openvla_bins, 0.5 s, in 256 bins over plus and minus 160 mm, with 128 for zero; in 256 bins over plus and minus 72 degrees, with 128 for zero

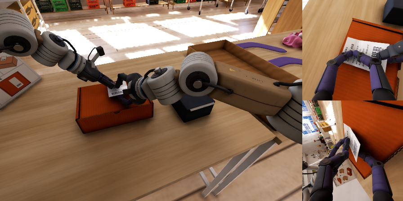R -111 -34 513, -61 0 79, 20 97 16, 20, tips 0 -17 146, 0 19 148. L -146 -63 572, 50 29 82, 61 55 -57, 0, tips 0 7 145, 0 -5 146. Base. Head 9 44. Camera 447, 0 -72 -70

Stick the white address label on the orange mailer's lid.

128 129 127 128 128 129 35 128 128 128 128 127 128 128 128 127 128 128 128 0 128 128 128 128 128 128 128 128 128 128 128
